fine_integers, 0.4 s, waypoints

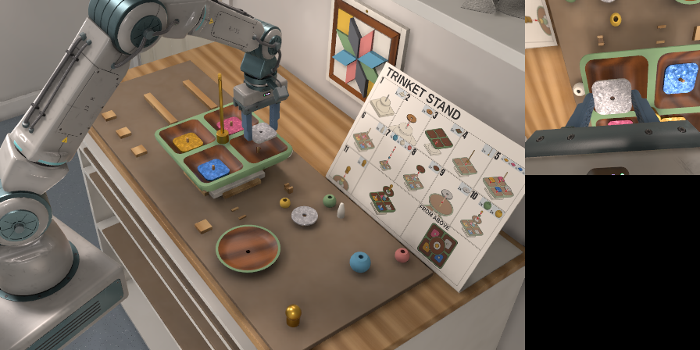R 601 -99 143, 1 0 -100, -96 28 -1, 57. Base. Camera -283 -845 995, 58 49 -65, 64 -77 0
60133,-9929,14318,-18793,25123,-69,5720,0,0,0

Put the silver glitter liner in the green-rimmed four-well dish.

59017,-10174,11953,-18717,25225,39,4709,-30,0,-2
